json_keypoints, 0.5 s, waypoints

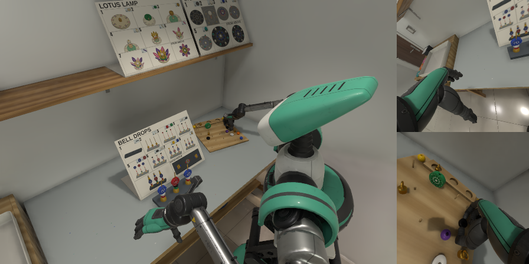R 408 -672 4, 1 0 -100, 71 -71 1, 11, tips 17 28 107, 18 64 108, 6 43 75, -10 40 66, -22 39 59. L 415 299 231, -1 0 -100, -100 0 1, 96, tips 15 12 123, 21 -106 124, 4 -106 125, -13 -107 122, -28 -104 102. Base. Camera 180 654 883, 26 -78 -56, -95 -31 0
{"right": {"points": [406.5, -671.3, 124.2, 397.3, -660.7, 4.0, 419.3, -682.8, 4.4], "thumb": [17.0, 27.6, 106.6], "index": [17.5, 64.3, 108.0], "middle": [6.2, 43.3, 74.6], "ring": [-9.8, 40.0, 65.9], "little": [-21.6, 39.2, 59.3]}, "left": {"points": [415.8, 298.3, 351.3, 356.9, 298.9, 231.7, 472.9, 298.8, 230.9], "thumb": [15.1, 12.0, 123.1], "index": [21.1, -105.7, 124.2], "middle": [4.0, -106.2, 125.3], "ring": [-12.5, -106.9, 121.6], "little": [-28.1, -104.4, 102.2]}, "base": [0.0, 0.0, 0.000]}

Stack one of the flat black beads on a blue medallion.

{"right": {"points": [406.5, -671.4, 124.2, 401.2, -664.7, 4.1, 415.3, -678.9, 4.4], "thumb": [17.4, 31.8, 104.5], "index": [18.9, 58.7, 106.2], "middle": [6.2, 43.2, 72.1], "ring": [-9.8, 40.0, 62.9], "little": [-20.6, 39.2, 56.4]}}
